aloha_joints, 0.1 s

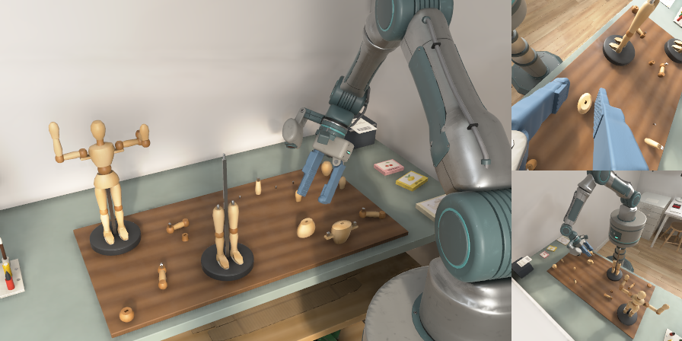R joints 3 51 90 32 65 29, 557 94 127, -32 50 -80, 81 59 4, 45. Torso joints 269. Camera -488 466 844, 83 -20 -51, -23 -97 0
[0.051, 0.895, 1.578, 0.563, 1.143, 0.510, 0.50, 0.269]

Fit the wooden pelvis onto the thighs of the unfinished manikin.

[0.101, 1.004, 1.486, 0.603, 1.163, 0.480, 0.50, 0.269]
